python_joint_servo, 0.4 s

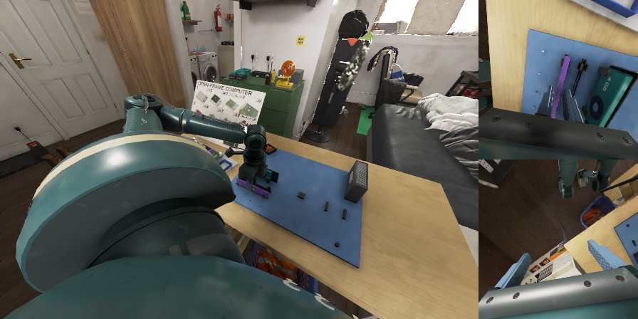R joints 113 67 -81 123 -65 109 -119, 329 -268 295, 1 1 -100, 0 100 1, 110. L joints 52 87 -69 123 79 -77 -28, 328 378 39, 0 0 -100, 91 42 0, 19. Torso joints 378. Base. Head 57 40. Camera 76 72 496, 42 64 -64, 84 -54 0
right.servo_j([1.981, 1.166, -1.409, 2.144, -1.127, 1.910, -2.070])
right.gripper.move(0.110)
left.servo_j([0.911, 1.512, -1.198, 2.142, 1.385, -1.352, -0.494])
left.gripper.move(0.019)
torso.move(0.378)
base.move(0.000, 0.000, 0.000)
head.move(0.997, 0.698)

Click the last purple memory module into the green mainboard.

left.servo_j([0.901, 1.507, -1.204, 2.136, 1.375, -1.339, -0.493])
left.gripper.move(0.000)
